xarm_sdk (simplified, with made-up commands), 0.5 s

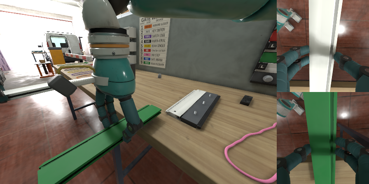R 366 43 895, 1 0 -100, 72 70 1, 42, tips 0 -29 145, 12 30 147, -12 30 146. L 395 310 965, 0 -1 -100, 72 69 0, 42, tips 0 29 145, 12 -30 146, -12 -31 146. Base. Head 0 24. Camera 200 0 1054, 91 0 -41, 0 -100 0
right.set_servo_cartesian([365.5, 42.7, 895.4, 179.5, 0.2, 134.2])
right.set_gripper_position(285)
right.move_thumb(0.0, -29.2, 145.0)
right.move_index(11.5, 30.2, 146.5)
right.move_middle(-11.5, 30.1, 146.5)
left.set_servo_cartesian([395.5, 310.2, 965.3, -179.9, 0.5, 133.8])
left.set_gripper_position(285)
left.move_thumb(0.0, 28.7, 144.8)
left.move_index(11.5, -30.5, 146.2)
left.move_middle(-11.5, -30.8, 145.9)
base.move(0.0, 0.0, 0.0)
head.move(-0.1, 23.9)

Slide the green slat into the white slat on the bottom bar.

right.set_servo_cartesian([375.5, 31.0, 880.0, 179.2, -1.5, 133.7])
right.set_gripper_position(186)
right.move_thumb(0.0, -2.3, 135.0)
right.move_index(11.5, 9.1, 141.1)
right.move_middle(-11.5, 8.1, 140.5)
left.set_servo_cartesian([395.4, 310.0, 965.6, -179.9, 0.5, 133.8])
left.set_gripper_position(184)
left.move_thumb(0.0, 3.3, 135.4)
left.move_index(11.5, -7.8, 140.1)
left.move_middle(-11.5, -10.2, 140.1)
head.move(-0.3, 23.9)
